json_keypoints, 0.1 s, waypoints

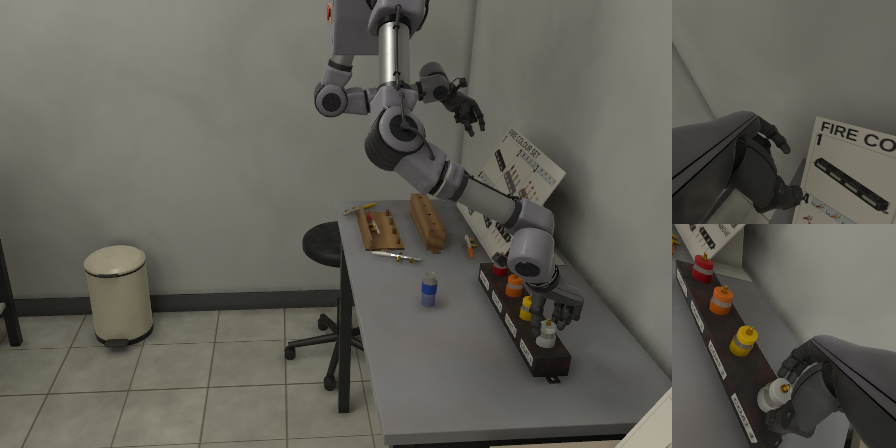R 324 -534 89, 0 -2 -100, 88 47 -1, 45, tips 15 17 124, 23 76 126, 5 76 125, -11 40 66, -27 38 59. L 388 300 253, 36 -30 -88, -64 -77 0, 28, tips 15 -17 125, 23 -76 126, 5 -43 74, -11 -40 66, -27 -38 59. Base. Camera -201 -1620 826, 8 91 -42, 100 -8 1
{"right": {"points": [324.9, -531.8, 209.3, 296.1, -549.0, 89.7, 352.9, -518.3, 89.0], "thumb": [14.6, 16.7, 124.3], "index": [23.1, 76.5, 125.7], "middle": [5.0, 76.0, 124.9], "ring": [-11.3, 40.1, 66.0], "little": [-27.1, 37.8, 59.1]}, "left": {"points": [344.7, 336.6, 358.7, 372.5, 282.1, 252.7, 403.4, 318.8, 252.8], "thumb": [15.3, -16.7, 124.6], "index": [23.1, -75.9, 126.0], "middle": [5.0, -43.4, 74.0], "ring": [-11.3, -40.2, 65.9], "little": [-27.1, -37.8, 59.1]}, "base": [0.0, 0.0, 0.000]}

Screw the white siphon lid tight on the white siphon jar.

{"right": {"points": [325.9, -533.2, 211.3, 316.3, -564.7, 91.4, 335.6, -502.5, 91.3], "thumb": [14.7, 16.7, 124.4], "index": [23.0, 76.4, 125.7], "middle": [5.0, 75.9, 124.9], "ring": [-11.4, 40.4, 65.8], "little": [-27.4, 37.7, 59.2]}, "left": {"points": [345.4, 336.5, 358.6, 372.5, 282.1, 252.4, 403.9, 319.0, 252.5], "thumb": [15.2, -16.8, 124.6], "index": [23.3, -76.3, 126.0], "middle": [5.0, -44.2, 72.7], "ring": [-11.4, -40.6, 65.8], "little": [-27.1, -37.8, 59.2]}, "base": [0.0, -0.1, 0.000]}
